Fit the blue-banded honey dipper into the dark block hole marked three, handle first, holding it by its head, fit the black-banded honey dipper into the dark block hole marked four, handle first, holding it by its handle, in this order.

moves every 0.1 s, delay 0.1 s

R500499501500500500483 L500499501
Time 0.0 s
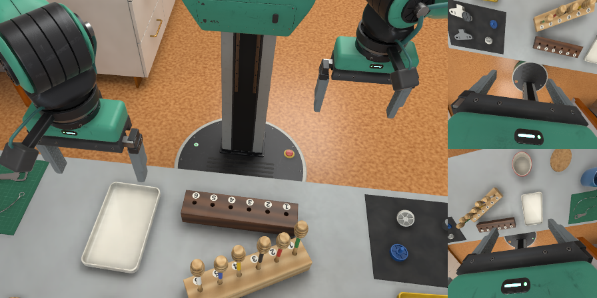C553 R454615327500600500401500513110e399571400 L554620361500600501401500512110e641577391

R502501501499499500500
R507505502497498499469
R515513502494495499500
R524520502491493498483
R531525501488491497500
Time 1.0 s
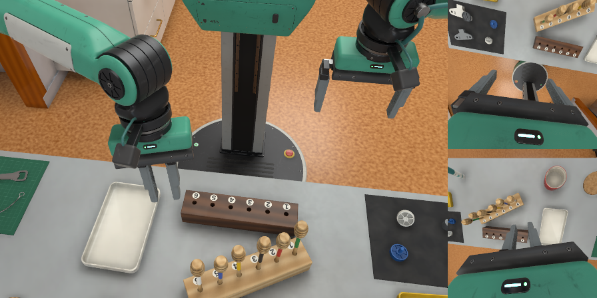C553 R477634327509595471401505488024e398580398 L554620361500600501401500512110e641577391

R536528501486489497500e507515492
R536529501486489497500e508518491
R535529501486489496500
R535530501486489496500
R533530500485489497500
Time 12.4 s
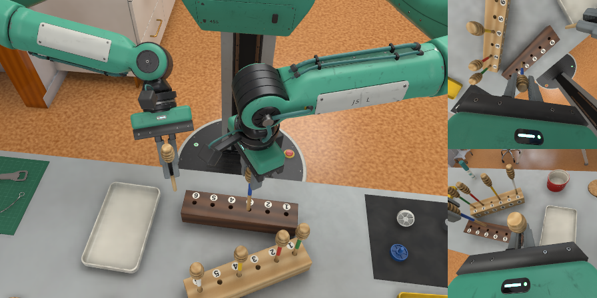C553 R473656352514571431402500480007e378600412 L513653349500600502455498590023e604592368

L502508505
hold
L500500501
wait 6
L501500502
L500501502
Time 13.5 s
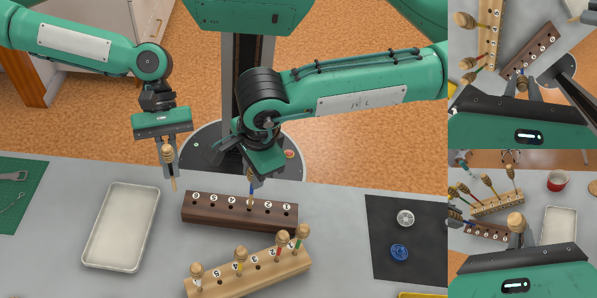C553 R473657351514571431402500480007e378600412 L514655350500600502455498590023e604594368

L500503501
L500503501
L500503501
L500503501
L501504501
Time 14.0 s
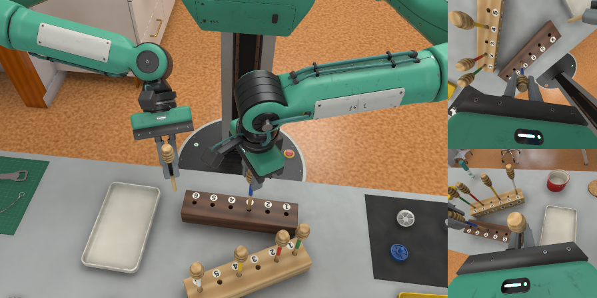C553 R473657351514571431402500480007e378600412 L513657350500600502455498590023e604594368

L501505501
L501505501
L501505501
L500505501
L500505501
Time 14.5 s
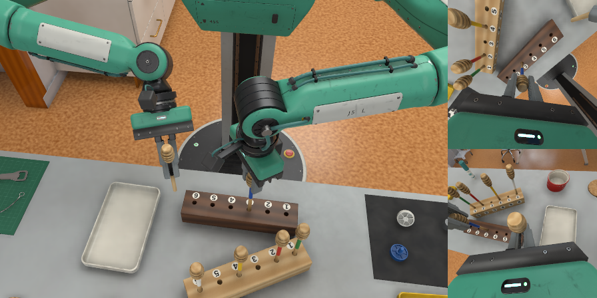C553 R473657351514571431402500480007e378600412 L513660350500600502455498589023e604596367

L500505501
L501505501
L501504501
L501504501
L500505501
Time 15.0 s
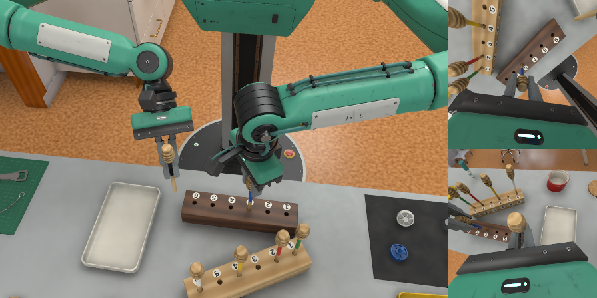C553 R473657351514571431402500480007e378600412 L513663350500600502455498590023e604598367

L500505501
L501503501
L501501501
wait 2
L501501501500500500516
L501500501
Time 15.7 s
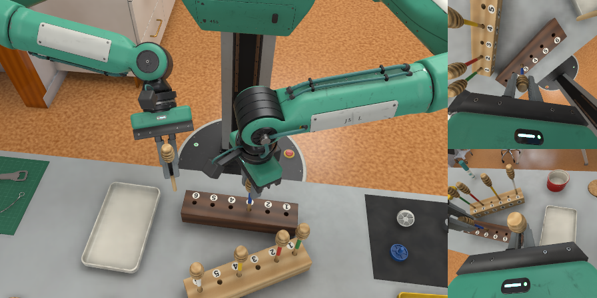C553 R473657352514571431402500480007e378600412 L513665350500600502455498589023e603599367

hold
hold
hold
hold
hold
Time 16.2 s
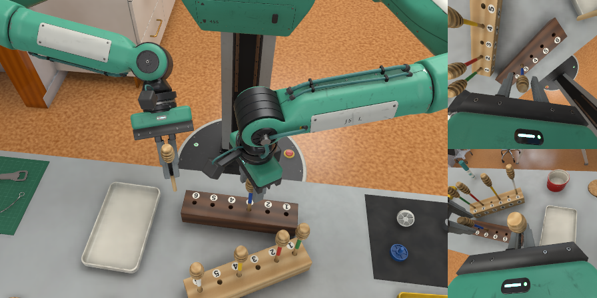C553 R473657351514571431402500480007e378600412 L513665350500600502455498589039e604599367

hold
L501490501e499493500
R502500501 L501480502e498488500
R506500501 L500469502e500484501
R513500500 L501465501e499485501
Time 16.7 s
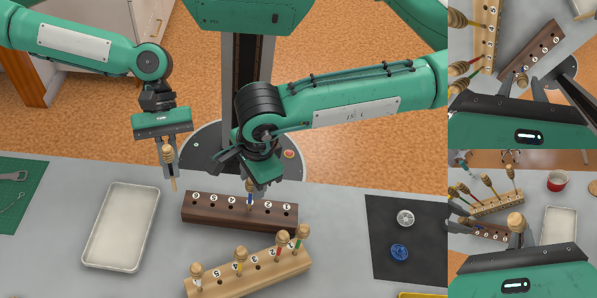C553 R474657351514571431402500480007e378600412 L513661350500600502455498589039e604596367

R526501498 L504469500e502486502
R537503495 L509478500
R544506494 L516485499
R546507495 L523489498
R541509497 L530492497
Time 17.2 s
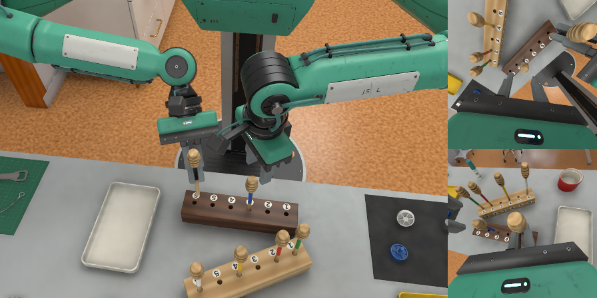C553 R490659349514571431402500480007e395603397 L518647349500600502456498590039e609589370

R531511498e531508481 L534495497
R520512498499500500500 L531497498
R511511500 L524499498
R504508501500500500500 L513499499
R500503501 L504499500
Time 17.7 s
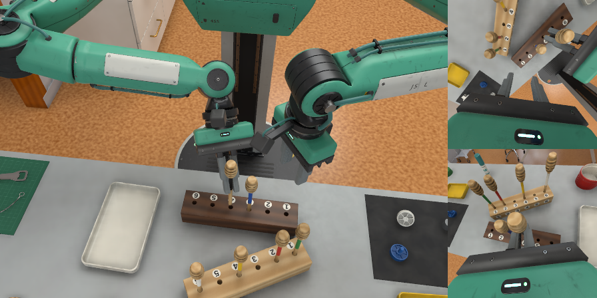C553 R503665348514571431402500480007e405607391 L533646347499600502455498590039e621590375

hold
hold
hold
hold
L500499501
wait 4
R498499501 L498499502
hold
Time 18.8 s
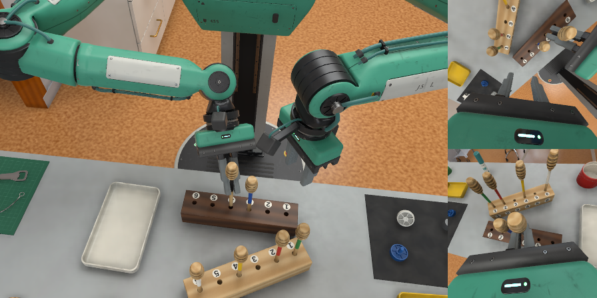C553 R503665348514571431402500480007e405607391 L533645347500600502455498590039e621590375

hold
hold
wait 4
R500500501
R501502501
R501503501
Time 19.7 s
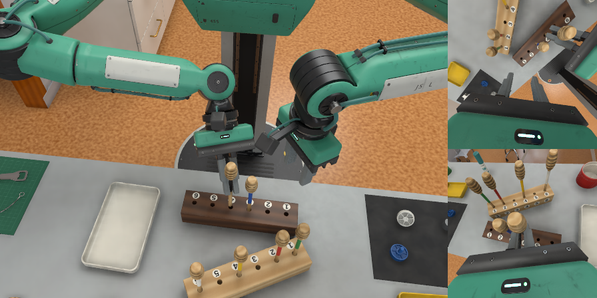C553 R502666347514571431402500480007e405607391 L533645348500600502455498590039e621590375

R501504501
R500504501
R500504501
R500504501
R500504502
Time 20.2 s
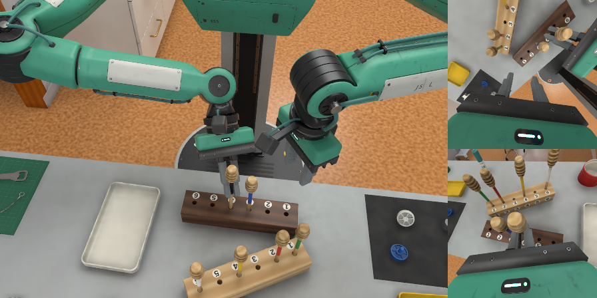C553 R503668347514571431402500480007e405608391 L533645348500600502455498590039e621590375

R500505501
R500505501
R500505501
R500505501
R499505501
